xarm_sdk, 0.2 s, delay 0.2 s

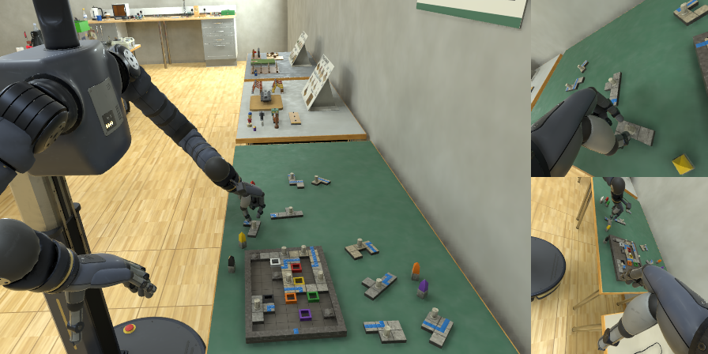R 250 -451 272, 1 0 -100, 50 86 0, 96, tips 15 -12 123, 21 106 124, 4 106 125, -13 107 122, -28 104 102. L 445 151 54, 0 -1 -100, -82 -57 0, 8, tips 15 -30 124, 15 -64 125, 7 -43 74, -10 -41 66, -22 -39 59. Base. Camera 522 -896 732, -3 89 -46, 100 2 -3
right.set_servo_cartesian([249.8, -451.4, 271.7, 180.0, 0.3, 149.8])
right.set_gripper_position(850)
right.move_thumb(15.1, -12.1, 123.0)
right.move_index(21.1, 105.7, 124.2)
right.move_middle(4.0, 106.4, 125.3)
right.move_ring(-12.5, 106.8, 121.6)
right.move_little(-28.2, 104.4, 102.2)
left.set_servo_cartesian([445.0, 150.6, 53.7, 179.9, -0.4, -55.0])
left.set_gripper_position(75)
left.move_thumb(14.9, -30.2, 124.0)
left.move_index(15.3, -64.0, 125.4)
left.move_middle(6.5, -43.4, 73.9)
left.move_ring(-9.9, -40.7, 66.3)
left.move_little(-21.6, -39.4, 59.1)
base.move(0.0, 0.0, 0.0)

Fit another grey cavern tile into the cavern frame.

right.set_servo_cartesian([249.7, -451.4, 271.7, 180.0, 0.4, 149.8])
right.move_thumb(14.9, -12.0, 123.1)
right.move_index(21.1, 105.6, 124.2)
right.move_middle(3.9, 106.3, 125.3)
right.move_ring(-12.6, 106.7, 121.6)
right.move_little(-28.2, 104.3, 102.2)
left.set_servo_cartesian([444.9, 150.3, 38.1, 179.9, -0.2, -55.2])
left.set_gripper_position(71)
left.move_thumb(15.0, -30.0, 124.0)
left.move_index(15.6, -63.3, 125.3)
left.move_middle(6.5, -43.0, 73.6)
left.move_ring(-9.9, -40.7, 65.8)
left.move_little(-21.4, -39.4, 58.8)
